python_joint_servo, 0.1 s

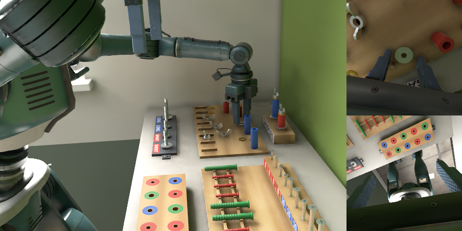R joints 113 20 -68 97 -62 115 -92, 349 -50 1229, 0 0 -100, 0 -100 0, 110. L joints 68 62 -73 73 81 -84 -25, 500 462 880, 0 0 -100, 57 82 0, 46. Torso joints 402. Base. Camera 512 -681 1333, -19 92 -36, 98 18 -7
right.servo_j([1.978, 0.347, -1.185, 1.689, -1.081, 2.007, -1.611])
right.gripper.move(0.110)
left.servo_j([1.186, 1.080, -1.278, 1.272, 1.413, -1.473, -0.433])
left.gripper.move(0.046)
torso.move(0.402)
base.move(0.000, 0.000, 0.000)

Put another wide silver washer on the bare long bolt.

left.servo_j([1.175, 1.076, -1.279, 1.266, 1.411, -1.460, -0.435])
